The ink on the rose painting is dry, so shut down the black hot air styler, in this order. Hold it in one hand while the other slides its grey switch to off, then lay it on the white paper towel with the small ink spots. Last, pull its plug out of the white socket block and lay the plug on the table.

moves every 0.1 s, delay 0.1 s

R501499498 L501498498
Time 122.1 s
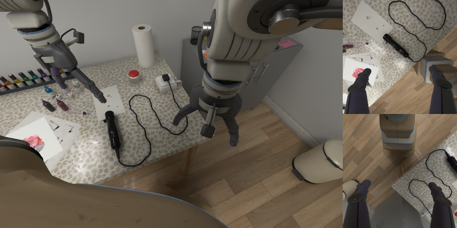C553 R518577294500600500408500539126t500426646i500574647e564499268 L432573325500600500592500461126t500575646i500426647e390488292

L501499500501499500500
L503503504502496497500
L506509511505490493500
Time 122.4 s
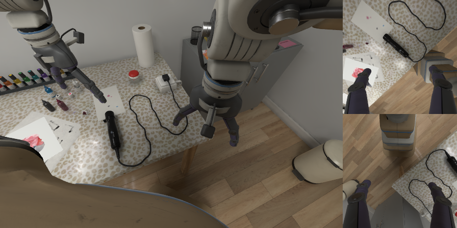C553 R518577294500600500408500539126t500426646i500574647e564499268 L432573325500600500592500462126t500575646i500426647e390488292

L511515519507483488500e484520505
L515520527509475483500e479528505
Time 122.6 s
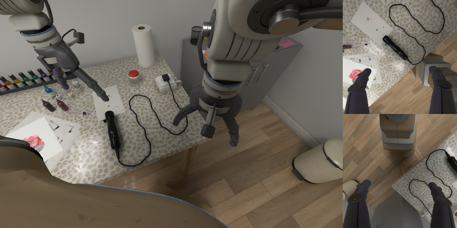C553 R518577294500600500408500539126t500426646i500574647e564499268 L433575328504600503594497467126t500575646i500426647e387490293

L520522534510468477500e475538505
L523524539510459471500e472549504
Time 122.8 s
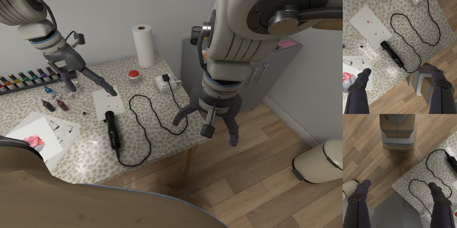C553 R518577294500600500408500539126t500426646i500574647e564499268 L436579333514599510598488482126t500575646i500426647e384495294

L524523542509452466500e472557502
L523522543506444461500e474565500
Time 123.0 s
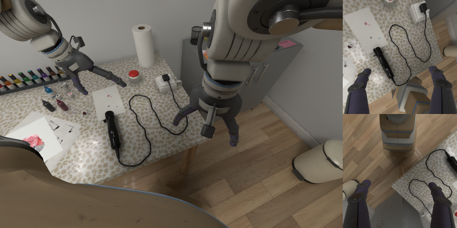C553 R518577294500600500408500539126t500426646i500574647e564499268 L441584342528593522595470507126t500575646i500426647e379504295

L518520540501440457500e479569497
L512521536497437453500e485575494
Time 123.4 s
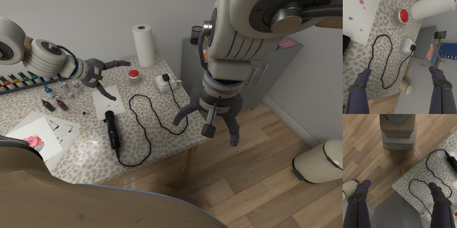C553 R518576294500600500408500539126t500426646i500574647e565499268 L448593360544571555532430564126t500575646i500426647e370530294

L493529508489442456500e506562489
L490531499488447461500e509556488
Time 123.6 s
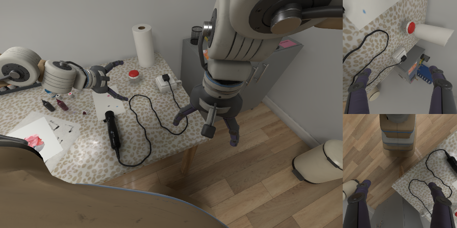C553 R518577294500600500408500539126t500426646i500574647e565499268 L448598365538561569479433571126t500575646i500426647e370546293

L491531492488452467500e512553490
L493527487490461474500e513542490
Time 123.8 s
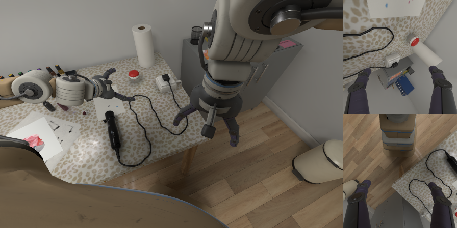C553 R518577294500600500408500539126t500426646i500574647e565499268 L445605365527558576436451560126t500575646i500426647e371557290

L495521486493471481500e511531490
L497514489495481488500e508520494
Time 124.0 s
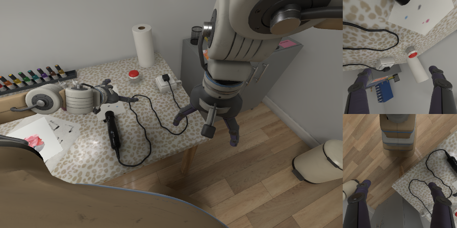C553 R518577294500600500408500539126t500426646i500574647e565499268 L443611363516560578414470541126t500575646i500426647e374565288

L499507493497490494500
hold
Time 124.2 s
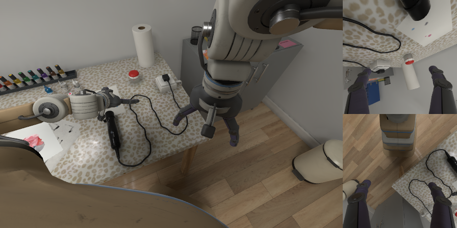C553 R518577294500600500408500539126t500426646i500574647e564499268 L442615361511562578406481528126t500575646i500426647e376570287

hold
hold
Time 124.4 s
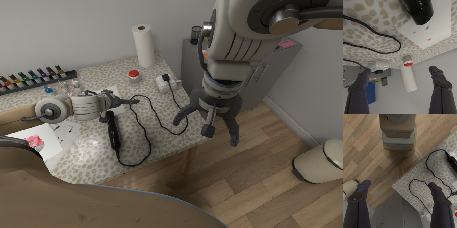C553 R518577294500600500408500539126t500426646i500574647e564499268 L442615361509563577405482526126t500575646i500426647e376571287

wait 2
L501497498
hold
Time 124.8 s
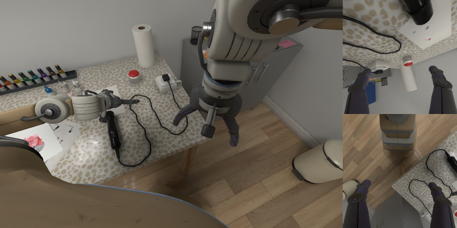C553 R518577294500600500408500539126t500426646i500574647e564499268 L442615361509563577405482526126t500575646i500426647e376571287

hold
L500498498
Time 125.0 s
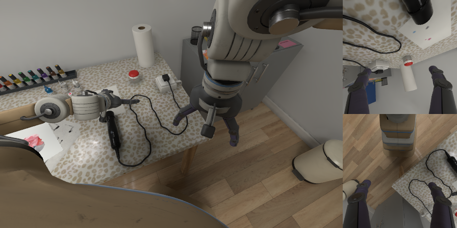C553 R518577294500600500408500539126t500426646i500574647e564499268 L442615360509563577405482526126t500575646i500426647e376571287

hold
Rt500504500i500496500 L500499498t500496500i500505500
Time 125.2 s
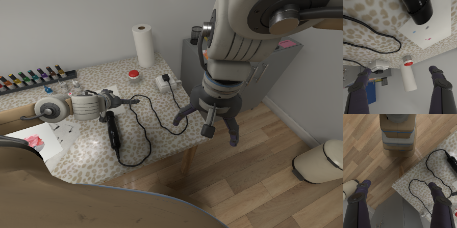C553 R518577294500600500408500539126t500426646i500574647e564499268 L442615360509563577405482526126t500575646i500426647e376570287

Rt500512500i500488500 L499501493499497499500t500488500i500512500
L498504486497492498500t500488500i500512500
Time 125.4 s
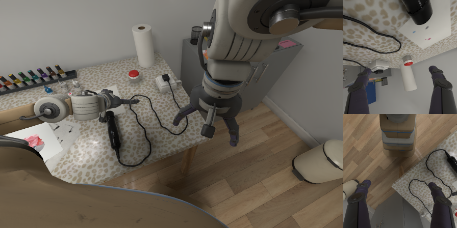C553 R518577294500600500408500539126t500426646i500573647e564499268 L442615360509563577405482526126t500574646i500427647e376570287

Rt500510499i500490499 L496508473495486496500t500490500i500511500e509524484
Rt500507500i500490500 L493513461492479494500t500493500i500511500e513531476
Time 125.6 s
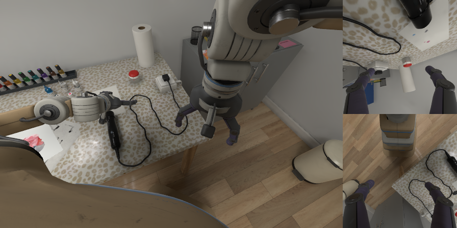C553 R518577294500600500408500539111t500436646i500563647e564499268 L442616358507564577404484521111t500564646i500437647e376572286

Rt500506500i500489500 L490517452490474493500t500495500i500511500e514530475
Rt500505500i500488500 L489518450490472492500t500495500i500511500
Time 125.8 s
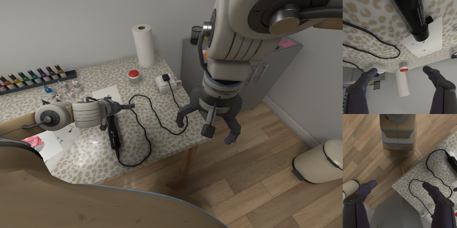C553 R518577294500600500408500539101t500440646i500558647e564499268 L440619350499568574401489509101t500560646i500442647e379578281

Rt500506500i500489500 L490518451490473493500t500494500i500511500
Rt500507500i500496500 L491516455490475493500t500493500i500504500
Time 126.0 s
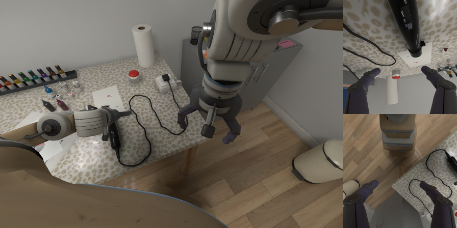C553 R518577294500600500408500539091t500444646i500551647e564499268 L437623341489573567401495490091t500556646i500449647e381582277

Rt500508500i500495500 L493513463491480495500t500492500i500504500
Rt500508500 L495508475494486497500t500492500i500503500
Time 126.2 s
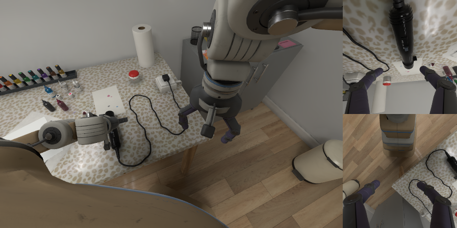C553 R518577294500600500408500539082t500448646i500546647e564499268 L435626331482578560404499473081t500552646i500454647e383586273

Rt500500501i500492499 L497504487497493499500t500499500i500507500
Rt500515499i500470495 L499501495499497499500t500485499i500530495
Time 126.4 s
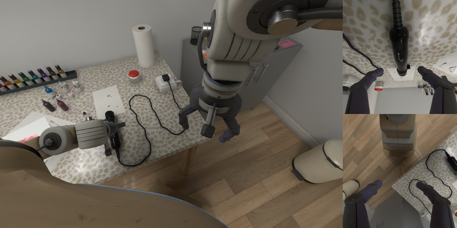C553 R518577294500600500408500539075t500453646i500544647e564499269 L434628326478581554407500463075t500547646i500455647e384588270

Rt500501500i500501500 Lt500499500i500500499
Rt500501499i500507501 Lt500499500i500493500
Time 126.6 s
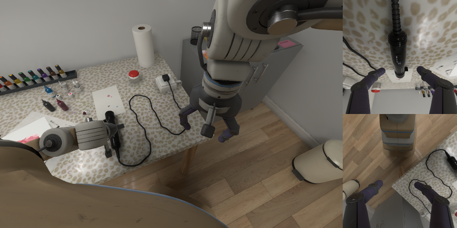C553 R518577294500600500408500539064t500455647i500536646e564499268 L433629325478582553408500461064t500545646i500464647e384588269

hold
hold
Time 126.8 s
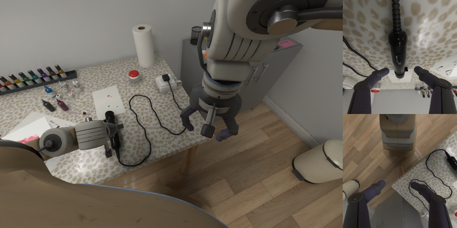C553 R518577294500600500408500539062t500458646i500536646e564499268 L433629325478582552408500461061t500542646i500464646e384588269

R501498498
R501498497
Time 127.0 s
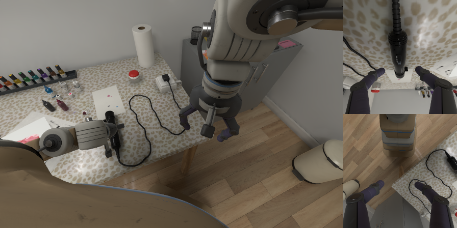C553 R518577294500600500408500539069t500456646i500542647e564499268 L433629325478582552408500461069t500543646i500458647e384588269

hold
R501498498
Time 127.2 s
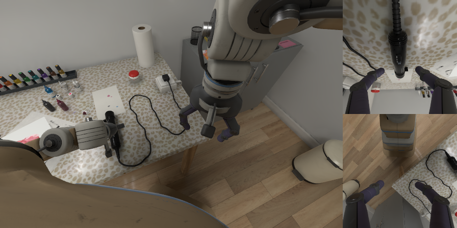C553 R518577294500600500408500539069t500456646i500542647e564499268 L433629325478582552408500461069t500543646i500457647e384588269

hold
hold
Rt500510500i500491500 L502503497t500495500i500505500
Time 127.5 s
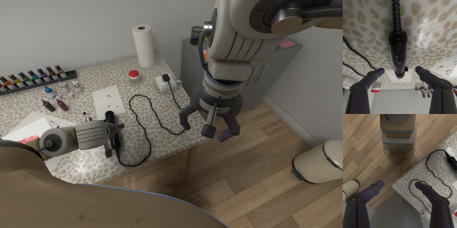C553 R518576294500600500408500539069t500456646i500542647e565499268 L433629325478582552408500461069t500543646i500457647e384588269

Rt500512500i500488500 L503508495
Rt500512500i500488500 L504516492501501500500i500505500
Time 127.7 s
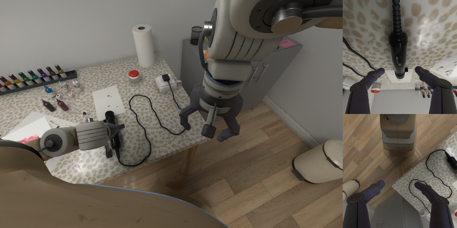C553 R518576294500600500408500539061t500461646i500539647e565499268 L433630324478582553408500461065t500541647i500459647e384588269

Rt500508500i500492500 L504521490t500495499i500507499
Rt500512498i500483496 L503523490500501500500t500486497i500521496
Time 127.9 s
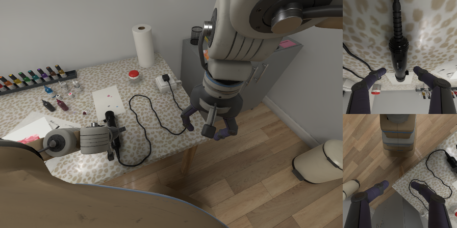C553 R518576294500600500408500539047t500468646i500532647e565499268 L434634323478582553408500461060t500539646i500462647e384588271

Rt500504500i500495500 L503520493t500499500i500501500
Rt500513496i500480494 L502513496i500495501
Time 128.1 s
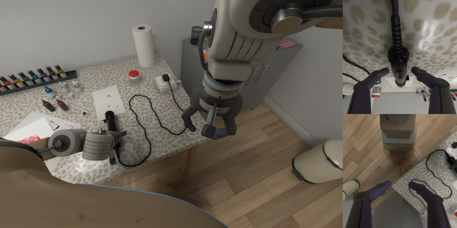C553 R518576294500600500408500539032t500475645i500524645e565499268 L435639321478581554408500462042t500531645i500472645e384587273

Rt500526490i500465483 L501508497t500507501i500489502
Rt500498501i500504501 Li500495501
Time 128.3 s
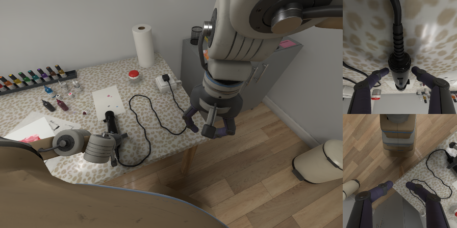C553 R518576294500600500408500539019t500480644i500516644e565499268 L435641321478582554408500462053t500535646i500466646e384587275

hold
hold
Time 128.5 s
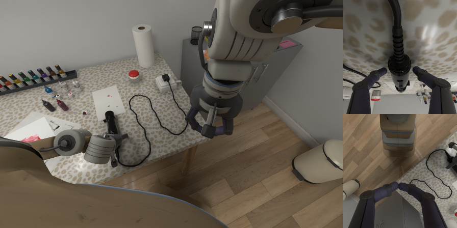C553 R518576294500600500408500539007t500485643i500509641e565499268 L435642321478582553408500462057t500537646i500463647e384587275

hold
Rt500504501i500497501 Lt500495500i500505500
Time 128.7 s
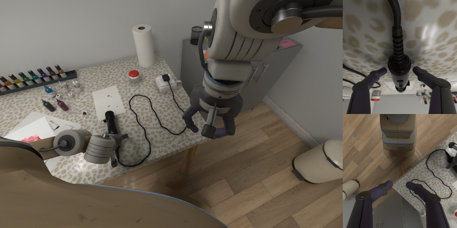C553 R518576294500600500408500539030t500476646i500523646e565499268 L435642321478582553408500462058t500537646i500463647e384587275

Rt500504500i500496500
Rt500505500i500496500 Lt500495500i500505500
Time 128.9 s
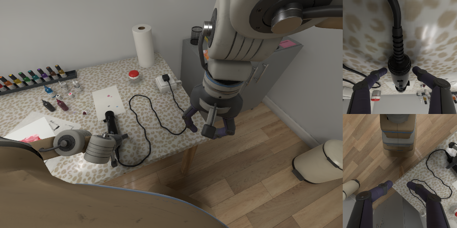C553 R518576294500600500408500539028t500477646i500522646e565499268 L435642321478582553408500462054t500535646i500465647e384587275

Rt500505500i500495500 Lt500495500i500505500
Rt500505500 Lt500495500i500505500
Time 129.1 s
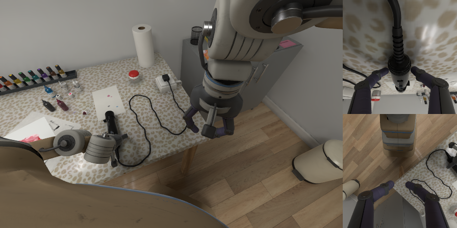C553 R518576294500600500408500539023t500480646i500520646e565499268 L435642321478582553408500462048t500532646i500467647e384587275

Rt500505500i500496500 Lt500495500i500506500
Rt500505500i500495500 Lt500495500i500506500
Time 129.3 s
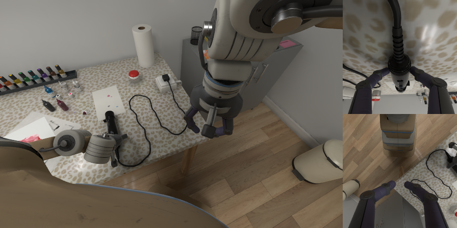C553 R518576294500600500408500539017t500483646i500517646e565499268 L435642321478582553408500462042t500529646i500470647e384587275

Rt500505500i500495500 Lt500499500i500501500
Rt500505500 Lt500483495i500526491
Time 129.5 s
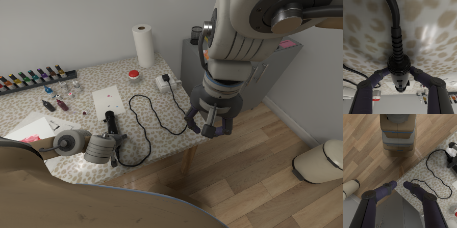C553 R518576294500600500408500539011t500486646i500514646e565499268 L435642321478582553408500462039t500528646i500472647e384587275

Rt500505500i500495500 Lt500467485i500547474
Rt500505500i500495500 Lt500456474i500558457
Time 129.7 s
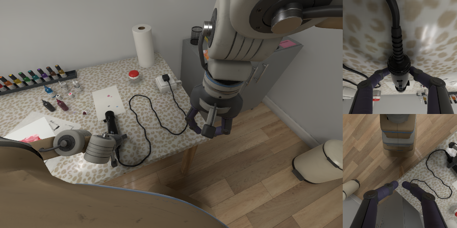C553 R518576294500600500408500539006t500489646i500512646e565499268 L435642321478582553408500462036t500527646i500473647e384587275

Rt500505500i500495500 Li500557458
Ri500495500 L501497499t500457474i500558457
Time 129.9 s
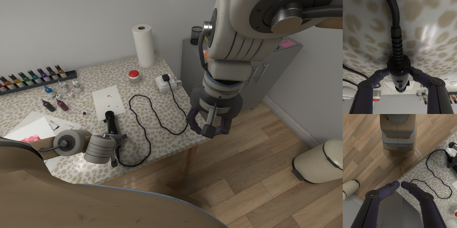C553 R518576294500600500408500539000t500493646i500509647e565499268 L435642321478582553408500462035t500525645i500474646e384587275

Rt500504498i500494497 L502494500501500501500t500458475
Rt500518490i500474485 L503488502502500501500t500460478i500557461
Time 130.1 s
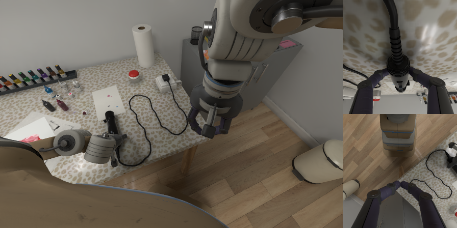C553 R518576294500600500408500539000t500494646i500508647e565499268 L435642321478582553408500462034t500524645i500474646e384587275

R500500500500501501500t500514493i500480490 L507480504504502502500t500465483i500551469
R500502504500501503500t500506497i500491496e502500500 L511473506506504503500t500470487i500545476
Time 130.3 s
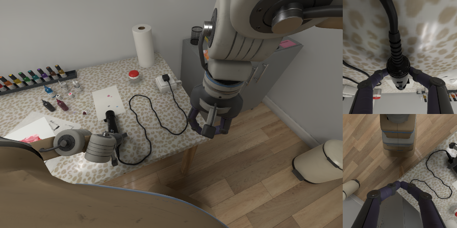C553 R518576294500600500408500539000t500495645i500506646e565499268 L436639322478581554408500462034t500525645i500474646e385588275

R499506512500503507500t500502499i500496499e507503501 L521471508506510505500t500476491i500538483
R499511520499506511500t500502499i500497499e512507503 L529474509505517507500t500475490i500539482
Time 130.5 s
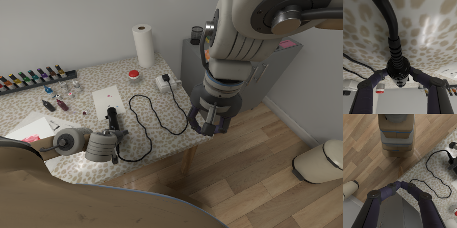C553 R518577295497600499408498540000t500495646i500507646e565499268 L438634324478578559406499466035t500525645i500474646e387589275

R498515527498508515500t500502499e517515507 L538480508504524508500t500470487i500544477
R497518533498510518500 L544483508503530509500t500466484i500549472
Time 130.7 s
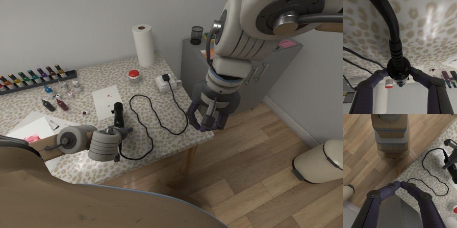C553 R517580300489599498411491544000t500494646i500507647e568500269 L445629326482575563402495479035t500526645i500474646e391592277

R496519536498511519500i500496498 L547485508503532509500t500462480i500553466
R496520535499510519500 L546485509503532509500t500459476i500557460
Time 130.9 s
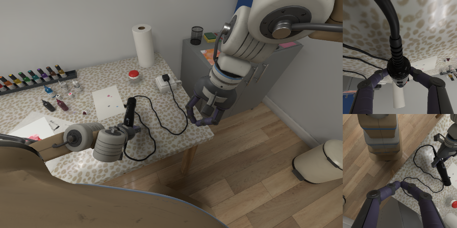C553 R516584307476597498416481551000t500494646i500507647e571504271 L454626328492573567401488501035t500525645i500474646e395594280

R496520535499510519500 L546485508502532509500t500457474i500558457
R497520535499511519500 L546485508502532509500t500458475
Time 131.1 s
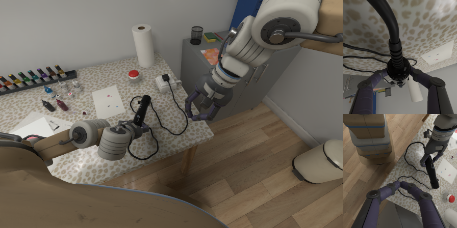C553 R514588315464593499423471557000t500494646i500507646e575511273 L464624330503572569404482523034t500525645i500474646e399595283

R496520535499511519500 L545485508503532509500
R496521536498511519500 L546484509503533509500
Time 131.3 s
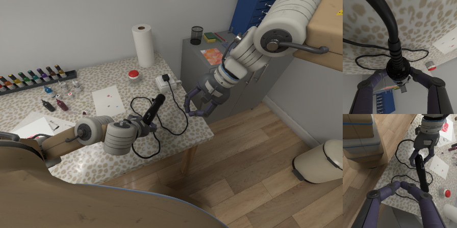C553 R513592322452588500432462563000t500494646i500507646e577519275 L474621331513572568413475543034t500524645i500474646e403597285

R496520534499510518500i500497498 L544484509502531509500
R496518530499509516500 L540486508502528508500
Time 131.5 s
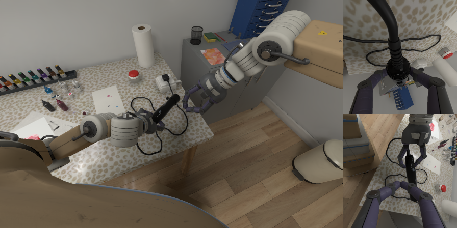C553 R512597330441581503442456568000t500494646i500507646e577527276 L483618333524573565427469561034t500524645i500474646e408599285

R497513522500507513500t500502499 L530488505502521505500
R498508514500505509500 L519491503502514503500
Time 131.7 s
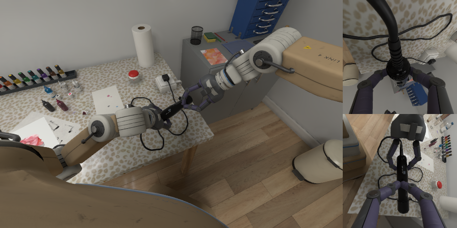C553 R511600336433574505451451572000t500494646i500508646e575534277 L491616335531574560442465574034t500524645i500474646e416604279

R499503506 L509495501502507501500
hold
